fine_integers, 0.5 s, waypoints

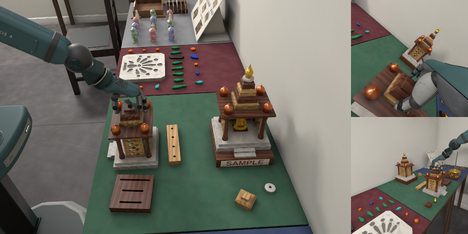R 538 70 187, -2 7 -100, 100 1 -2, 49, tips 15 3 124, 15 91 125, 6 43 74. Base. Camera 685 -630 766, -1 75 -66, 100 -2 -4
53822,6987,18703,-21642,-21874,-518,4891,1520,302,12448,1518,9072,12541,612,4314,7373,0,0,0

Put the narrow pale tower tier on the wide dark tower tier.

59067,4679,23436,-22582,-20675,-1012,4941,1531,274,12444,1531,9152,12536,614,4378,7317,0,1,3
